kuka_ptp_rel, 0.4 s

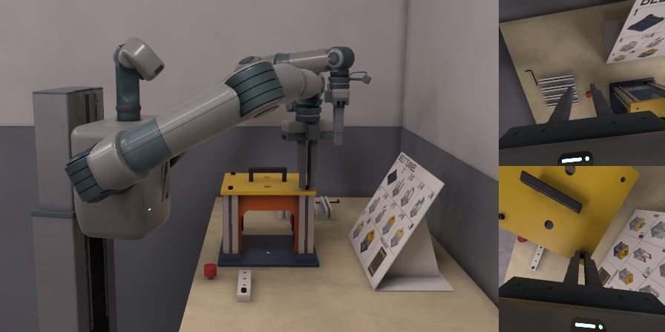R joints 118 8 -96 94 -62 86 -37, 517 72 220, 0 0 -100, 86 51 0, 12. L joints 141 55 -127 90 117 -97 40, 564 450 277, 0 0 -100, 21 -98 0, 42. Torso joints 553. Base. Camera 719 -1487 580, -22 96 -20, 97 22 0

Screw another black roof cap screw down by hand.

R: PTP_REL {A1 6.14, A2 -1.31, A3 -8.06, A4 0.20, A5 6.26, A6 -6.83, A7 44.98}
R: GRIP(0.0)
L: PTP_REL {A1 -0.02, A2 0.05, A3 -0.02, A4 0.06, A5 -0.03, A6 0.05, A7 0.01}
